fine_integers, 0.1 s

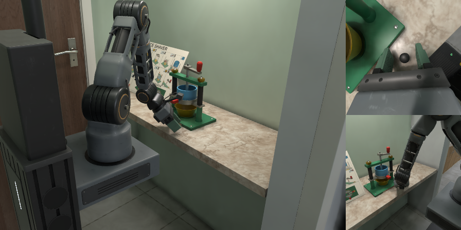R 437 110 26, 50 -43 -76, -65 -76 0, 54. Base. Camera -355 -777 591, 60 69 -40, 76 -65 2
43744,11047,2585,25666,-9482,9544,5371,0,0,0

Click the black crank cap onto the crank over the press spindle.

43709,11053,2518,25682,-9509,9606,1371,-1,0,-2
